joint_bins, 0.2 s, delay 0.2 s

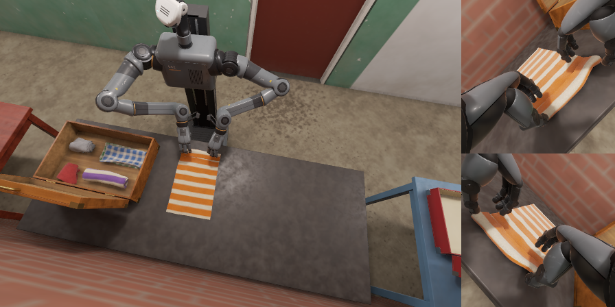R joints 76 44 -111 135 12 -83 119, 404 9 831, 13 1 -99, 98 15 13, 60, tips 17 8 123, 27 85 124, 6 85 124, -16 85 121. L joints 8 75 -48 144 14 -57 62, 416 161 837, 4 -1 -100, -95 32 -4, 36, tips 17 -20 123, 26 -73 125, 6 -73 125, -15 -73 121. Torso joints 618. Base. Camera 928 272 1999, -39 -1 -92, -8 100 3

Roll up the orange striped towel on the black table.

128 128 128 128 128 127 128 161 128 128 128 128 128 128 128 128 128 128 128 128 126 128 129 128 128 129 128 98 128 128 128 128 128 128 128 128 128 128 128 128 128 128 128 128
